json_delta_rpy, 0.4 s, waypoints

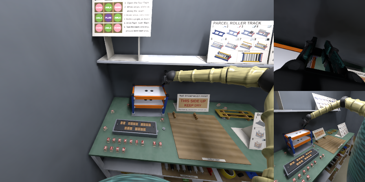R 1005 -193 328, 77 6 -64, 8 -100 0, 26. Base. Camera 138 7 805, 81 8 -58, 10 -100 0

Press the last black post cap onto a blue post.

{"arm": {"position": {"x": -0.3, "y": 1.2, "z": -2.0}, "rotation": {"roll": -0.1, "pitch": 0.1, "yaw": 0.0}, "grip": 0.12}}
